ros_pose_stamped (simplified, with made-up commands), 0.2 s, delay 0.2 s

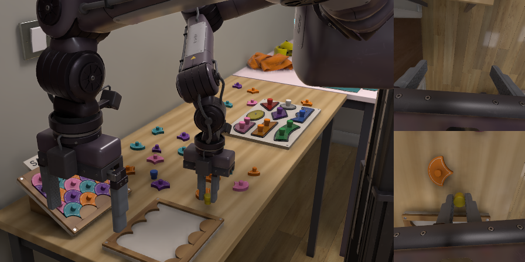R 310 22 33, 0 0 -100, -96 29 0, 19. L 463 410 235, 0 0 -100, -93 36 0, 110. Base. Camera 251 950 609, 9 -91 -40, -99 -10 1
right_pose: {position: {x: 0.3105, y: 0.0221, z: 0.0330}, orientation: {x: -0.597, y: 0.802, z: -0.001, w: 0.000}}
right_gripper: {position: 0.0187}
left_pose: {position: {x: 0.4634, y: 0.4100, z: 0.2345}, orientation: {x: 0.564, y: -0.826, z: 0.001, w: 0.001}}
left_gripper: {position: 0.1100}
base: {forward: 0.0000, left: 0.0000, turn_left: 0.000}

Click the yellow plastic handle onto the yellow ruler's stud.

right_pose: {position: {x: 0.2977, y: -0.0368, z: 0.0734}, orientation: {x: -0.597, y: 0.802, z: -0.001, w: 0.000}}
right_gripper: {position: 0.0000}
left_pose: {position: {x: 0.4634, y: 0.4101, z: 0.2345}, orientation: {x: 0.564, y: -0.826, z: 0.001, w: 0.001}}
base: {forward: -0.0001, left: -0.0001, turn_left: 0.000}
